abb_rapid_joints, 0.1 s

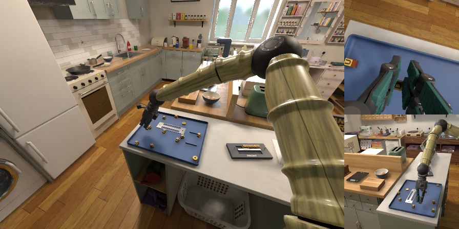R joints 118 11 50 94 -57 -31 -4, 784 167 970, 17 42 -89, 92 -39 0, 14. Torso joints 642. Base. Camera 138 -1 1507, 81 0 -59, -1 -100 0
MoveAbsJ [118.4,10.8,50.2,94.3,-57.4,-31.4,-4.4], vmax, fine, tool0;
g_MoveTo 13.5;
Set_torso [642.2];
Set_base [0.0,0.0,0.0];

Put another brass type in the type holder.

MoveAbsJ [119.0,14.2,50.6,96.4,-56.3,-32.7,-8.1], vmax, fine, tool0;
g_MoveTo 8.6;
Set_torso [641.2];
Set_base [0.2,0.0,0.0];
